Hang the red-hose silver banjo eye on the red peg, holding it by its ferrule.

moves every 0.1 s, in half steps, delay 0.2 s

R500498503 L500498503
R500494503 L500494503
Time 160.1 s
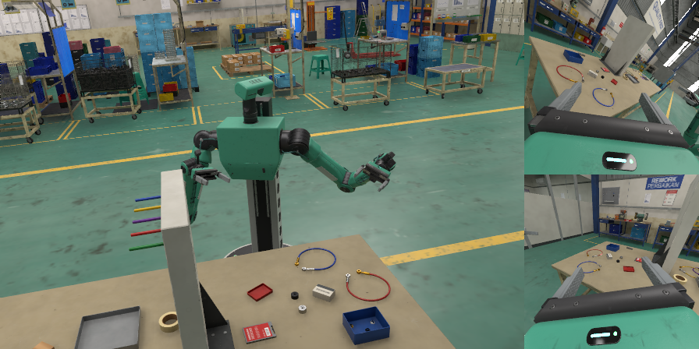C523 R439686671566507425428477435110e380764751 L601698674441507419423463553110e601748788

R497484502e500486500 L498482501e500484500
R497468502e500470503 L497468502e500468500
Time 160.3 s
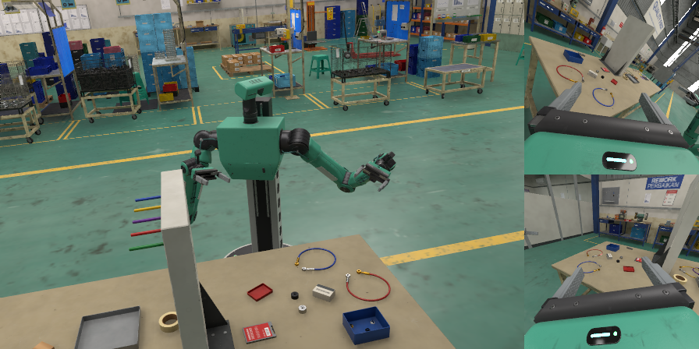C523 R439686671566507425428477435110e380764751 L601698675441507419423463552110e601748788

R498454504e500456500 L497454502e500456500
R500446503e498450491 L498444504e505452496
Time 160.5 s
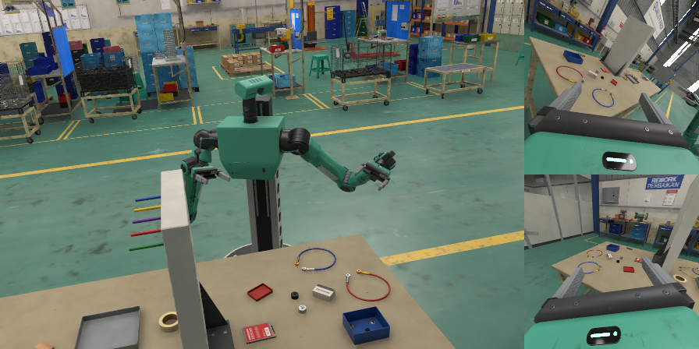C523 R439684671566507425428477435110e380763750 L601696674441507419423463552110e601747788

R498446501e498452491 L500444503e505452496
R498452501e500454497 L498452501e502456499
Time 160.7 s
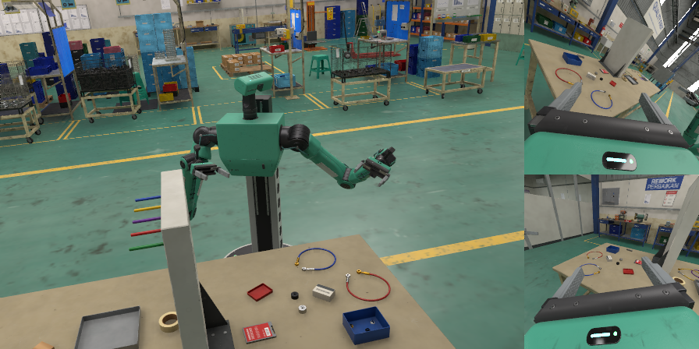C523 R439678672566507425428477435110e380758750 L601691674441507419423463552110e601743788

R498454504e500456500 L498454501e502456499
R498456504e501458502 L498454504e500456500
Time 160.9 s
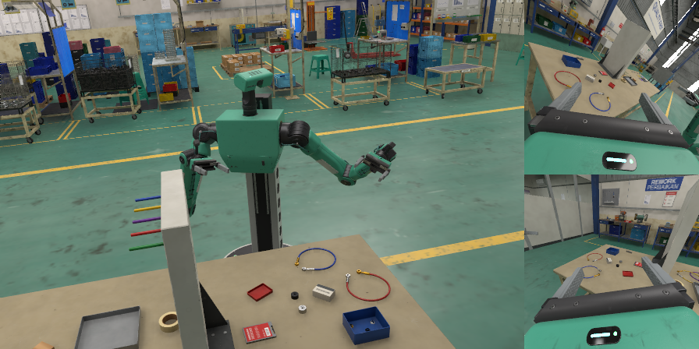C523 R439673671566507425428477435110e380753749 L601686674441507419423463552110e601738788

R497456502e500458500 L498454504e500456500
R498456501e500458500 L500454503e500458500
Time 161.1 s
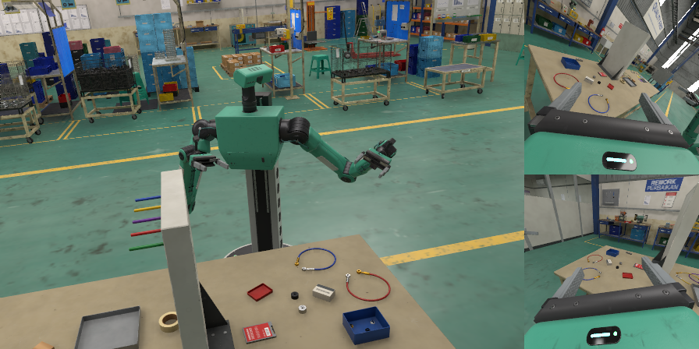C523 R439668671566507425428477435110e380748749 L601681674441507419423463552110e601733788

R500456503e500458500 L498456501e500458497
R500458503e501460502 L498458501e499458498
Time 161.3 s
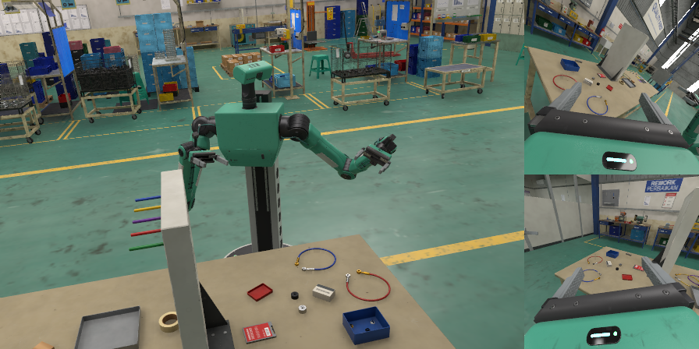C523 R439664671566507425428477435110e380744749 L601676675441507419423463552110e601728788

R498464504e502462509 L497462502e496460501
R497478502e501474514 L498476504e494472502
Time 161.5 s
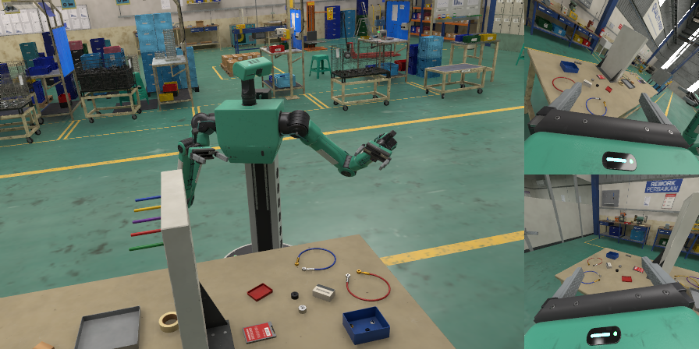C523 R439660671566507425428477435110e380739749 L601672674441507419423463552110e601724788

Le496488501
hold
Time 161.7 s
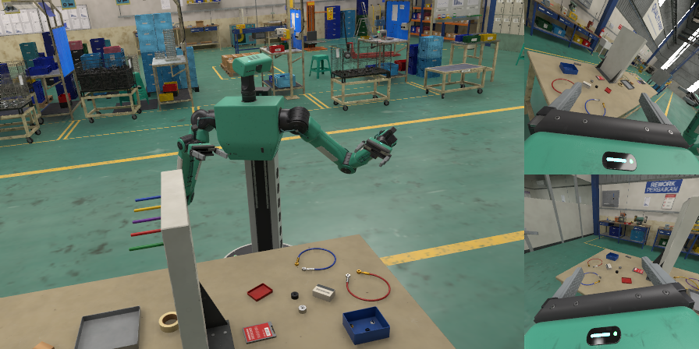C523 R439656671566507425428477435110e380735750 L601669674441507419423463552110e601720788

hold
R500496503
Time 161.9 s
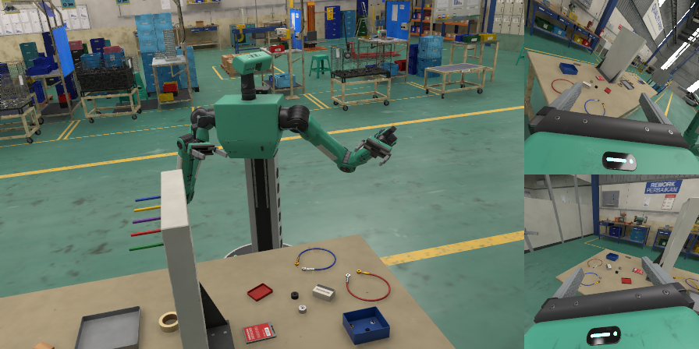C523 R439656671566507425428477435110e380734751 L601669675441507419423463552110e600718788

hold
B501502503
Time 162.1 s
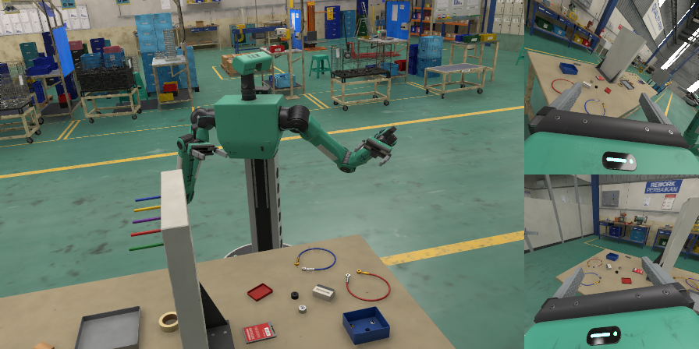C523 R439656671566507425428477435110e380734751 L601669674441507419423463552110e600718788

B506510513
B512523529
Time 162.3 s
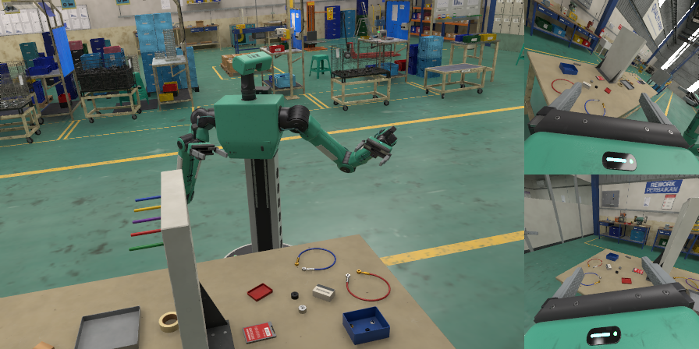C523 R439656671566507425428477435110e380734751 L601668675441507419423463552110e600718788

B519536544
B523545556
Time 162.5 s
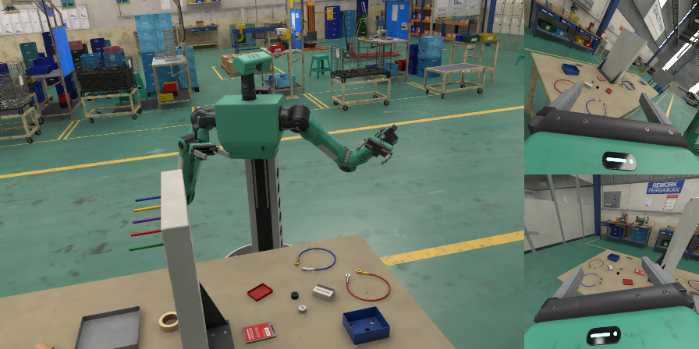C523 R443656669568507427430477433110e382734749 L605668676443507418422463551110e602718789

B526552565
B527556570
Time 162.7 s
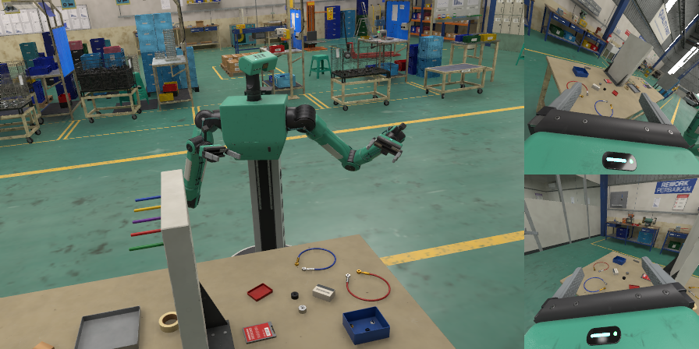C523 R459656661573507432435477428110e391734738 L620668679449507414419463545110e608718791

B528556571
B526553567
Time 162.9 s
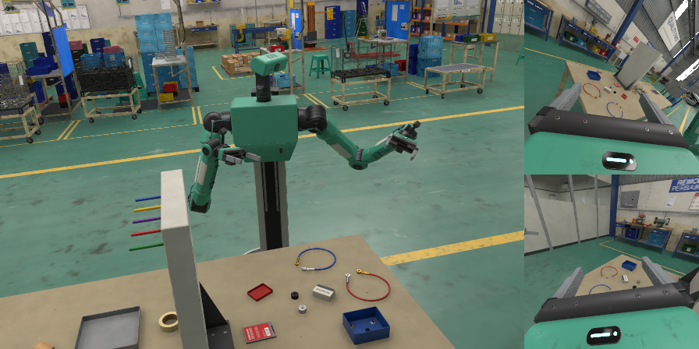C523 R483656651579507439442477422110e406734723 L641669685458507410415463537110e617718796

B523546558
B519538547
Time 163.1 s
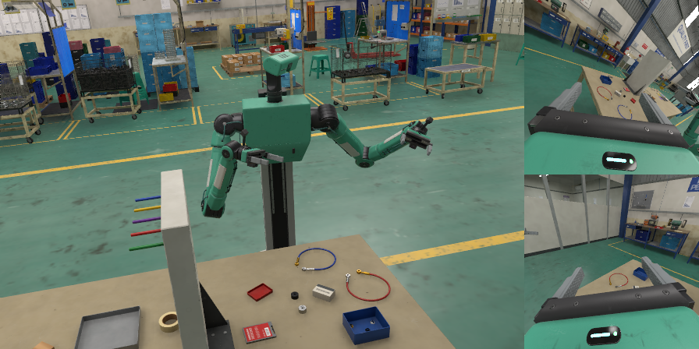C523 R508656645585508447450477416110e424734707 L662669695467507406412462528110e626718802

B514525533
B507512516
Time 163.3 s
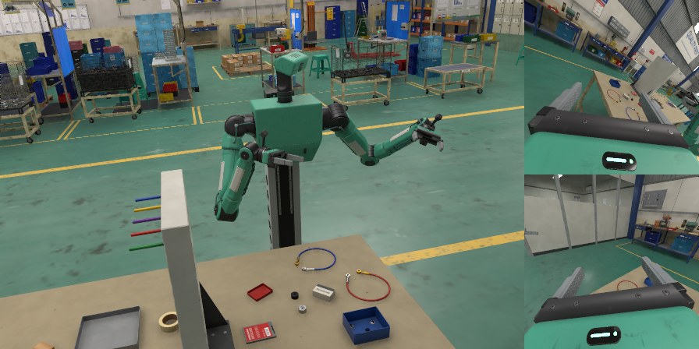C523 R528656641589508455457477413110e441734696 L678669704475507403410462521110e634718808

hold
hold
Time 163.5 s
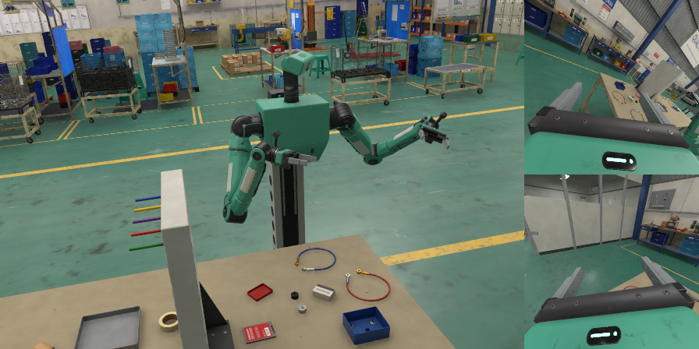C523 R539656640591508458461477411110e451734690 L686669709479507403409462517110e638718812

hold
hold
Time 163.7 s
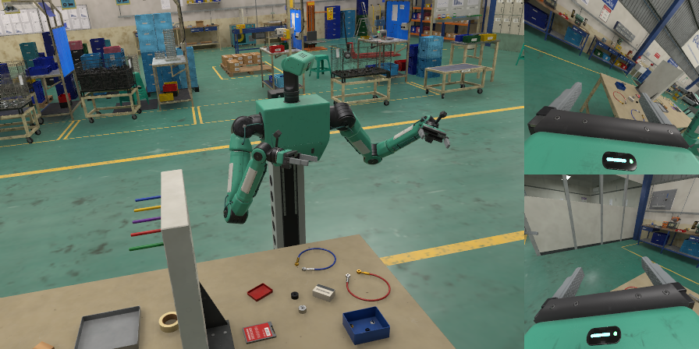C523 R538656640591507458461477411110e452734689 L685668709479507402409463517110e638718813

hold
hold
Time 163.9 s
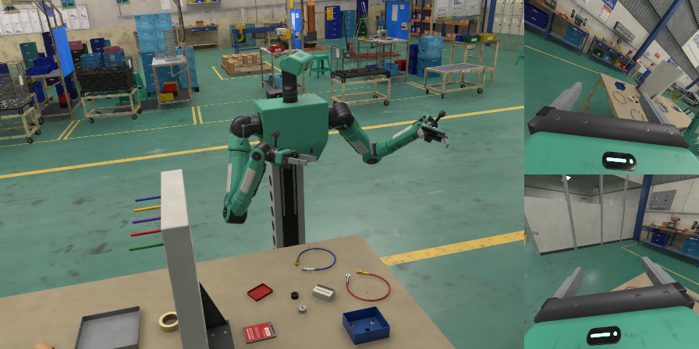C523 R538656640591507458461477411110e452734689 L684668709479507402409463517110e638718813

hold
hold
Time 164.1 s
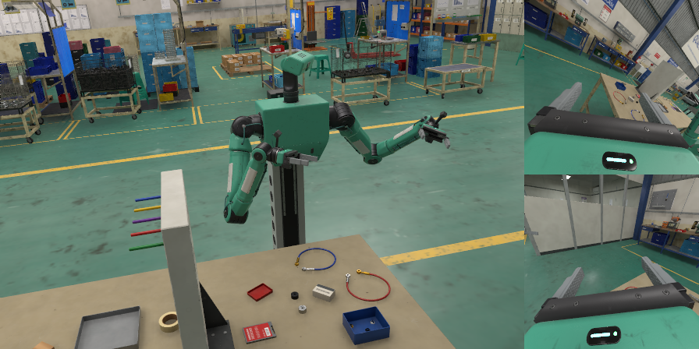C523 R539656640591507458461477411110e452734689 L685669709479507402409462517110e639718813

hold
hold
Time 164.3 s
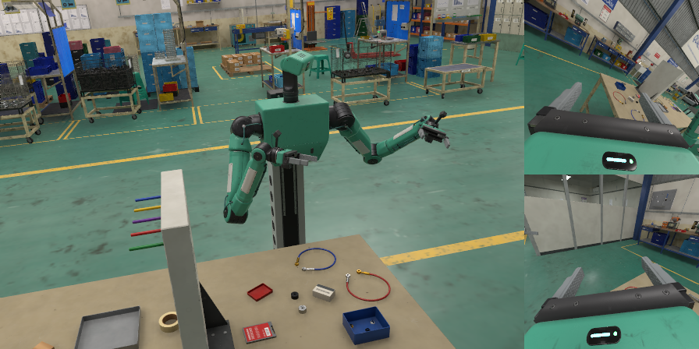C523 R538656640591507458461477411110e452734689 L685668709479507402409463517110e639718813

R515524496496494511496
R533552490491488524490
R547576482487482535500
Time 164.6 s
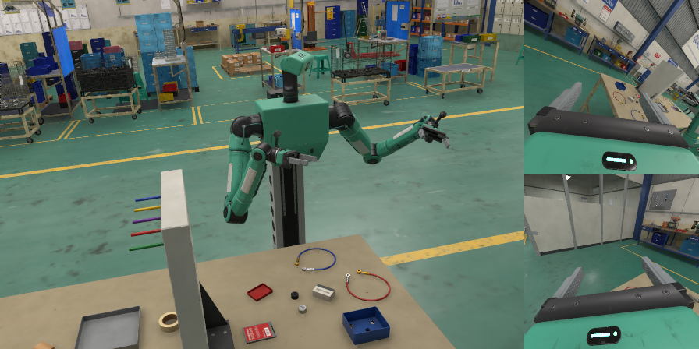C523 R538656640591507458461477411110e452734689 L685668709479507402409463517110e639718813

R554586479483480541493
R556594477483478543500
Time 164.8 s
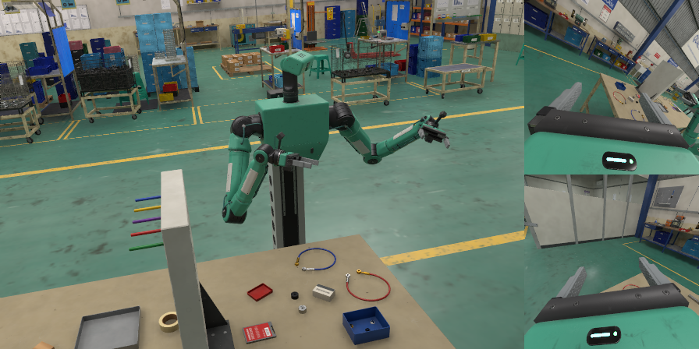C523 R541659639591511461465473410100e450732688 L685668709479507402409463517110e639718813

R550598477482476546493e497470457
R542602473481476547500e503466455
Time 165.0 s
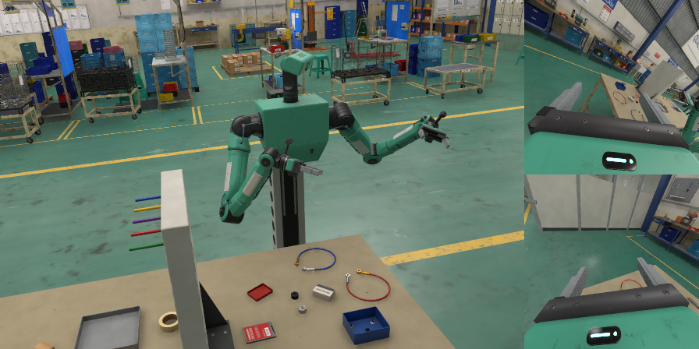C523 R548670637591525467478462410093e448730684 L685668709479507402409463517110e639718813

R537600469481476547492e506464452
R532600466481476550500e511458449
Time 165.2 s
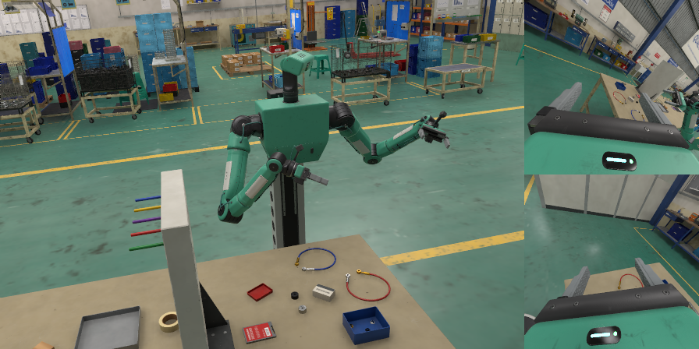C523 R554681634588538473492454412086e448727680 L685668709479507402409463517110e639718813

R524600462480474553493e518454448
R517598457480474553500e524452449
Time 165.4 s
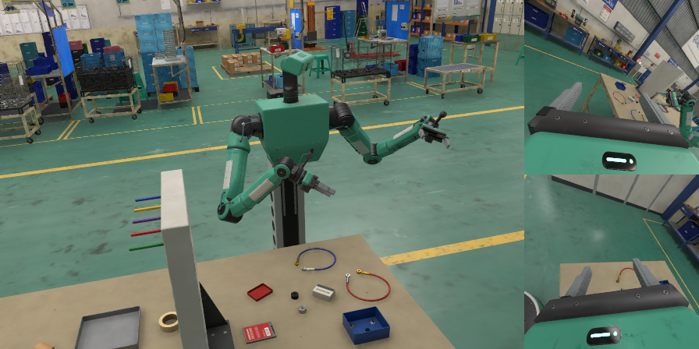C523 R558691631583551477509448415078e448723675 L685668709479507402409463517110e639718813

R511594451480474553492e529452450
R504586446480474553500e535450450
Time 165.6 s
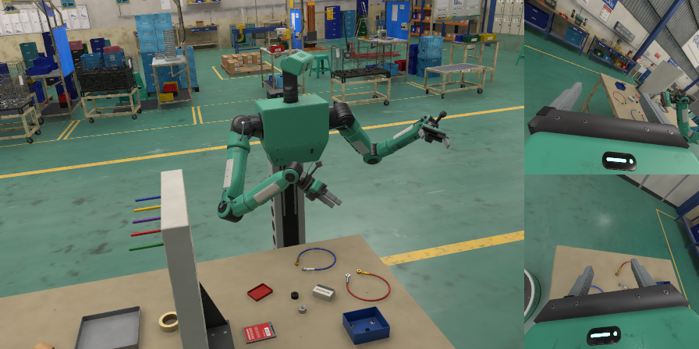C523 R561702626574564480526445421071e450719670 L685668709479507402409463517110e639718813

R501578442479474554492e541448451
R496570435479474554500e548446453
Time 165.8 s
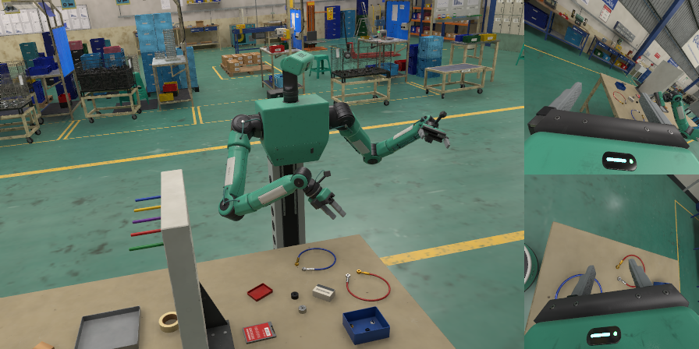C523 R563712621562576482544447428063e453714665 L685668709479507402409463517110e638718813

R493564432479474554493e554446459
R491554426479474551500
